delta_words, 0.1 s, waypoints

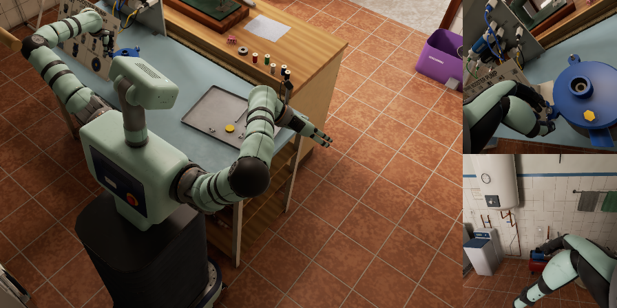R 258 958 839, 58 71 40, 59 -2 -81, 81, tips 13 -10 103, 18 89 104, 3 90 105. L -507 1194 1493, -2 98 -18, -9 -18 -98, 25, tips 12 -20 105, 20 -58 105, 6 -58 105. Base. Camera 1438, 1 79 62, 100 -1 0

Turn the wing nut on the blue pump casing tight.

R right 0 tipaway 0i500500500 L right 2 away 2 tipaway 1 cw 27 close 1t500500500i500500500m499500500 B500500500
